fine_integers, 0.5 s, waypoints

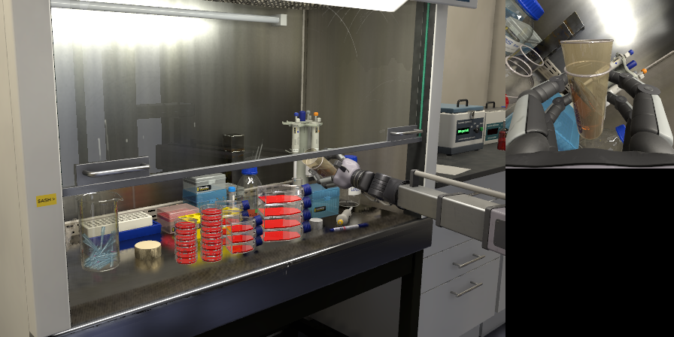R 1015 -193 976, 99 2 13, -10 -55 83, 48, tips 18 -33 146, 18 31 146, -18 30 146, -18 -32 146. Camera -147 1070 1296, 75 -63 -19, -64 -77 1
101491,-19276,97649,14942,8280,17162,4759,1841,-3260,14636,1842,3099,14617,-1842,3038,14628,-1842,-3182,14629

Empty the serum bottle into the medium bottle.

103976,-19128,97767,14619,8501,16942,3317,1843,-1760,14276,1842,859,13974,-1842,800,13995,-1842,-874,13983
